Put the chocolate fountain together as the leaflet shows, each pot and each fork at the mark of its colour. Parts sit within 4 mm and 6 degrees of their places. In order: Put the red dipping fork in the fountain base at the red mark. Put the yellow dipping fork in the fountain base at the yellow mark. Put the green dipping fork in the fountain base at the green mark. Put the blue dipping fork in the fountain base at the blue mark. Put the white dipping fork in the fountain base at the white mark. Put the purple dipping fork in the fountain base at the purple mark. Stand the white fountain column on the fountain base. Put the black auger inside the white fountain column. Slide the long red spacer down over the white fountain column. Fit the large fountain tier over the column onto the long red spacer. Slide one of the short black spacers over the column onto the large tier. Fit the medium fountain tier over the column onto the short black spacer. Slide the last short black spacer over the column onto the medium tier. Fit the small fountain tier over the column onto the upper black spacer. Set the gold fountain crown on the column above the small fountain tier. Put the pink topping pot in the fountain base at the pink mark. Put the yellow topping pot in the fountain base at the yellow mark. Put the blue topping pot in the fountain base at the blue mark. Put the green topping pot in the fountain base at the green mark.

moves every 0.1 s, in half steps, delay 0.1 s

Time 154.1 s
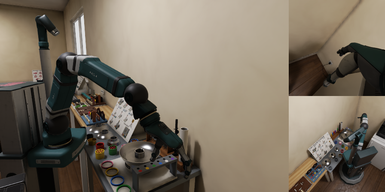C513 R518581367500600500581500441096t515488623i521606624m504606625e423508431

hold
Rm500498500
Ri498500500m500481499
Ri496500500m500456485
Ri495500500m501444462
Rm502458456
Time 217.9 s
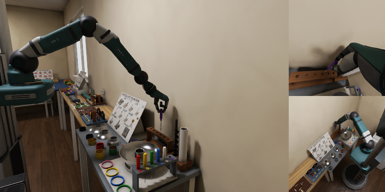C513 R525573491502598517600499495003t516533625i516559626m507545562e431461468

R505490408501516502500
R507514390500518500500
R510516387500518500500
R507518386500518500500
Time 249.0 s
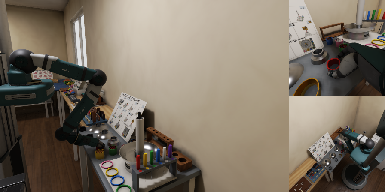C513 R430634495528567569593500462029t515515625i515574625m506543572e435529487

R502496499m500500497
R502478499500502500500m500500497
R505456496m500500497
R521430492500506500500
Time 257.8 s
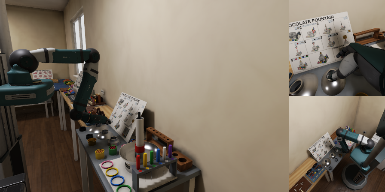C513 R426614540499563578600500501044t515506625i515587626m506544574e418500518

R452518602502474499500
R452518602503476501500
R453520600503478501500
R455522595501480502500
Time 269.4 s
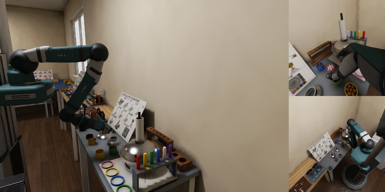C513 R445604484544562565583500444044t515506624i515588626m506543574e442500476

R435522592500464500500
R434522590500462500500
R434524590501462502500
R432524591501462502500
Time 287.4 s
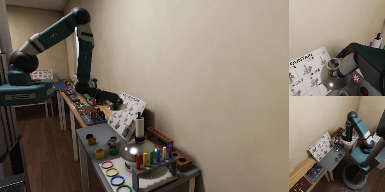C513 R461567508532561572592500460029t515516624i515575625m506544563e418449480

R564452422500524500500
R563450420500524500500
R561450419500522500500
R560450417500522500500
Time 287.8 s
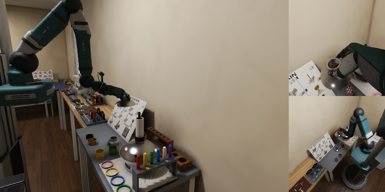C513 R473558494542561567585501447029t515516624i515575625m506544563e414442471

R555450414497522499500
R550450412497522499500
R544450408500522500500
R538452404500522500500
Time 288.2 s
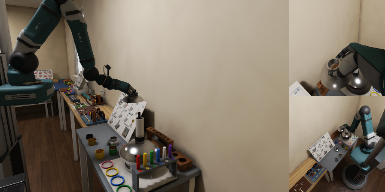C513 R485547475553561559574500433029t515516624i515575625m506544563e405434459

R530464400500522500500
R524484403500522500500
R519518417500518500500
R514548437497512499500
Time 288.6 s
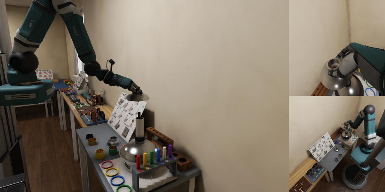C513 R491543456561561551564501423029t515516624i515575625m506544563e404433453

R509564458497508499500
R506568472500506500500
R502566482
R500562489
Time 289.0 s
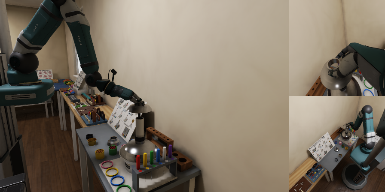C513 R493557450563562548560500420029t515516624i515575625m506544563e416443449

R500552496
R499540498
R499522498
R497508499500500500500
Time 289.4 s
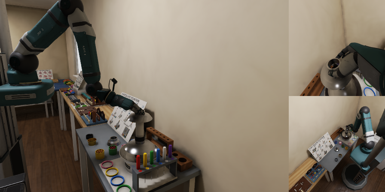C513 R493566449563562547560500420029t515516624i515575625m506544563e423450448

hold
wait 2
R500502500
R499506498502502499500
R499510498
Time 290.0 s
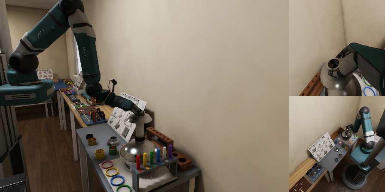C513 R493566449563562547560500420029t515516624i515575625m506544563e424450448

R500514500
R500524500
R500536500
R500550500
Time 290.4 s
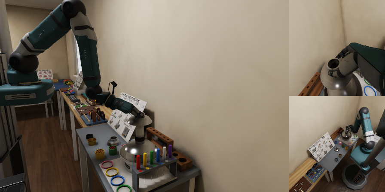C513 R493569449563561547560501420029t515516624i515575625m506544563e426453448

R500564500
R500570500
R500568500
R500554500
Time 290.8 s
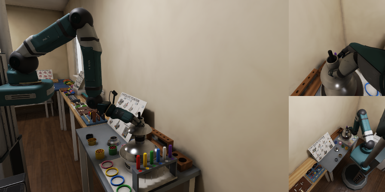C513 R493583449563561548560501420029t515516624i515575625m506544563e435467447

R499538498
R497518499
R497506499
hold
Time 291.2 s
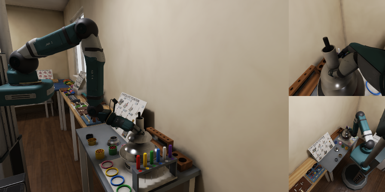C513 R493590449563561548560501420029t515516624i515575625m506544563e437473446

hold
R500500500t502515498i502486498
Rt500505499i500495499
Rt500499500i500501500
Rt500497500i500503500
Rt500495500i500505500
R499500498t500489500i500512500m500499505
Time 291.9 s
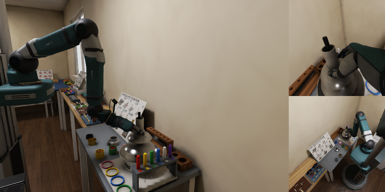C513 R493590449563561547560501420032t515514624i515578626m506544563e437473446

R486490491500502500500t500492500i500510500m500500506
R470476479500506500500t500496500i500506500m500500506
R452456465500510500500m500500506
R439442459500512500500m500500505
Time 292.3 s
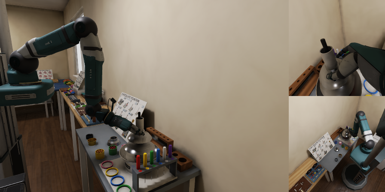C513 R490588447564561546558501419045t515505624i515588626m506544568e436470445

R432442473500510500500m500500504
R431454494
R444486537500494500500
R454520576500484500500
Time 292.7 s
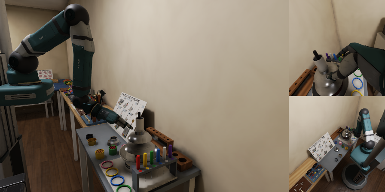C513 R475577442567561542553501415045t515506624i515588626m506544574e430459443

R462540596500476500500
R462544601500474500500
R460544601500472500500
R459544599500472500500
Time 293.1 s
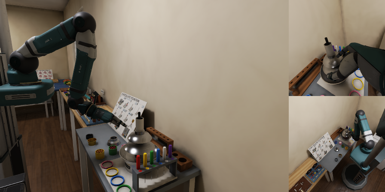C513 R466584461559561552566500425045t515506624i515588626m506544574e437470455

R459542599500472500500
R454542597502472499500
R447542596502470499500
R444542595500470500500
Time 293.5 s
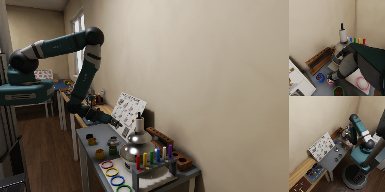C513 R456593481548561563580500440045t515506624i515588626m506544574e440483471

R443542591500470500500
R438542589500470500500
R432540584500468500500
R429538581500468500500
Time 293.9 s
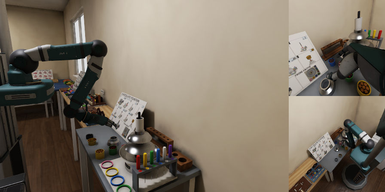C513 R444602499533561572591500458045t515506624i515588626m506544574e437495489

R423538577501468502500
R421538573501468502500
R418538570500466500500
R415536569500464500500
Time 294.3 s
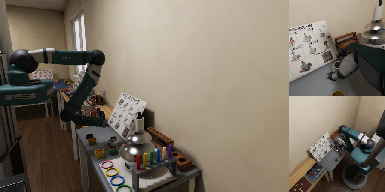C513 R427610515515562577598500480045t515506624i515588626m506544574e428506507

R415536567500464500500
R416540567500466500500
R428550558500470500500
R443556546500476500500
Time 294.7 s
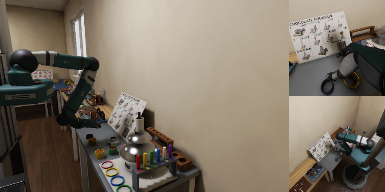C513 R410618528496562579600500505045t515506624i515588626m506544574e413516521

R466554528500486500500
R484542513500494500500
R495524504
hold
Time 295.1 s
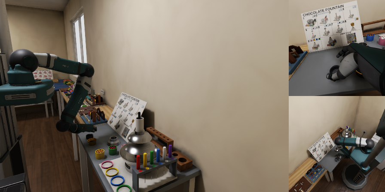C513 R403628533489561578599500514045t515506624i515588626m506544574e408523524

hold
hold
R500500500500500500500
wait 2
R499520498t500504500i500496500
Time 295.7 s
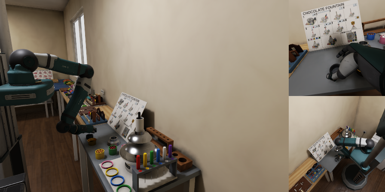C513 R403629533489562578599500514045t515506624i515588626m506544574e408523524

R497540497
R497544497t500504500i500496500
R499532498t500504500i500496500
R500516500i500496500
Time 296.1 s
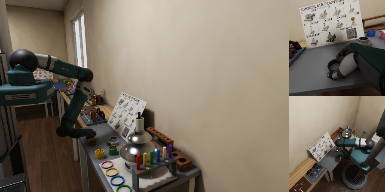C513 R403636533489561578599500514038t515510624i515583626m506544574e407530522

Rt500504500i500495500
Ri500495500
R502500499t500503500i500495500
Rt500504500i500494500
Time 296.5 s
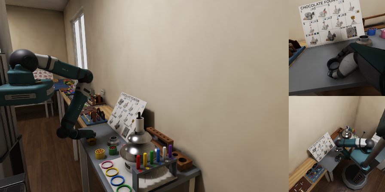C513 R403637533489561578599500515032t515514624i515578626m506544574e406531522

R500500500i500494500
Rt500502500i500497500
Rt501508499i501492498m500500498
Rt501514498i501486497m500500497
Rt502516497i502485496m500500497
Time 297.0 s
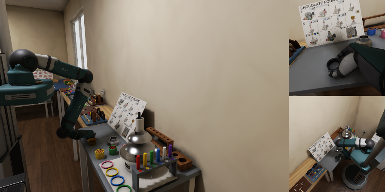C513 R403637533489562578599500514029t515515624i515574625m506544572e407531522

Rt501517497i502484497m500500497
Rt501517497m500500497
R500496500m500500497
R502480499m500500497
R507458495500502500500
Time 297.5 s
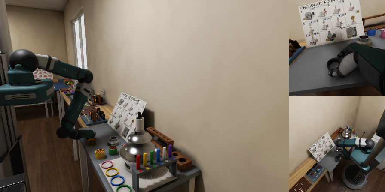C513 R403637533489562578599500514028t515516624i515574625m506544568e407530522

R521436483500510500500m500500497
R538422470500516500500
R557422459500524500500m500500497
R567428451500528500500
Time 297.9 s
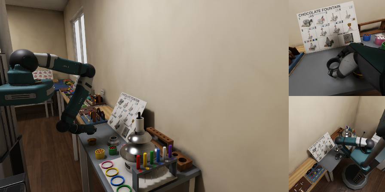C513 R409623529495562578600500506028t515516624i515574625m506544565e415517519

R571430447500530500500
R573432446500530500500m500501499
R574432448502530499500
R576432447502528499500
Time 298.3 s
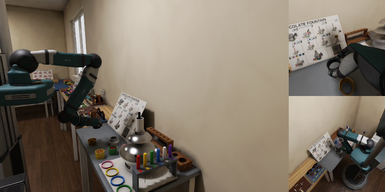C513 R424608518511562578599500486028t515516624i515574625m506544563e428501507

R575432445500528500500
R575432445500526500500
R573432446499526498500
R573432446499524498500
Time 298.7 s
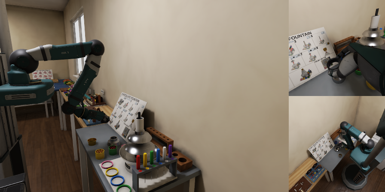C513 R440594507526562574594501467028t515516624i515574625m506545563e433482491

R575432445500524500500
R574432443500522500500
R572432442500522500500
R571430440500520500500
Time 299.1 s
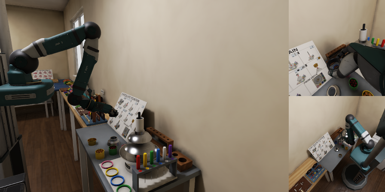C513 R454582498536562570589500454028t515516624i515574625m506545563e431467480

R570430438500520500500
R567430435499520498500
R564432432499520498500
R561432429498520501500
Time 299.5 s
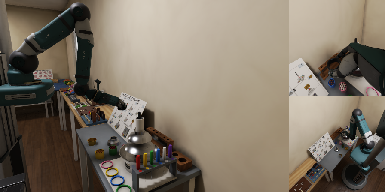C513 R470566484547561563580500440028t515516624i515574625m506545563e420446465

R556432424498520501500
R553432421500520500500
R549438417500520500500
R546450414498520501500
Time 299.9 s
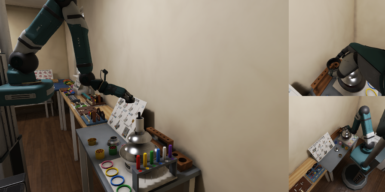C513 R482552469555561556571501429028t515516624i515574625m506545563e408436456

R541480418497518499500
R538514425499516498500
R528546444500512500500
R517562466
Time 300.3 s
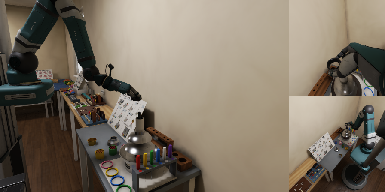C513 R491550453562561549562500422028t515516624i515574625m506545563e411438451

R507568480500504500500
R503564486
R501556491
R500544496
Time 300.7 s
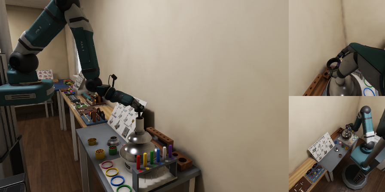C513 R493563449563562548560500420028t515516624i515574625m506545563e422449448

R499524498
hold
hold
R500500500500500500500
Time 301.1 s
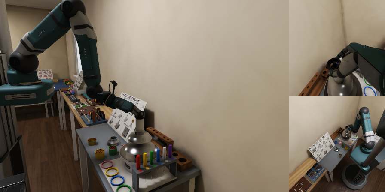C513 R493568449563562547560500420028t515516624i515574625m506545563e424451448

R500500500
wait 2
R500504500
R500508500497498499500
R501512502
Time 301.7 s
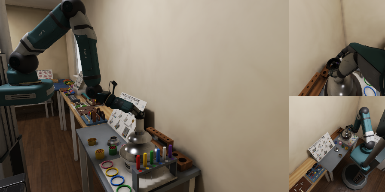C513 R493568449563562547560500420028t515516624i515574625m506545563e425451448

R500516500
R500524500
R500536500
R500552500
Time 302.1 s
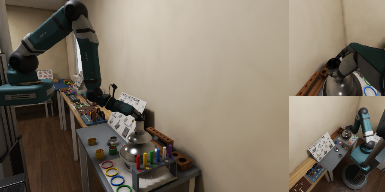C513 R493572449563562547561499420028t515516624i515574625m506545563e427455448

R500562500
R499556498
R499540498
R499520498
